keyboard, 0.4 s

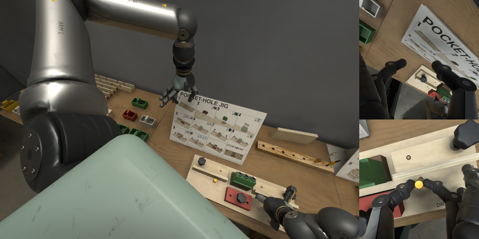R 364 663 77, 22 90 37, 85 1 -53, 11, tips 0 -15 145, 23 79 145, 0 13 147, -23 79 145. L 16 455 459, 1 100 1, 98 -1 20, 44, tips 0 32 145, 23 -100 132, 0 -30 146, -23 -103 129. Base. Head 42 53. Camera 731, 0 80 61, 100 0 0

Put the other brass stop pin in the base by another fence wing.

R> d4 f6 w1 l1 x11
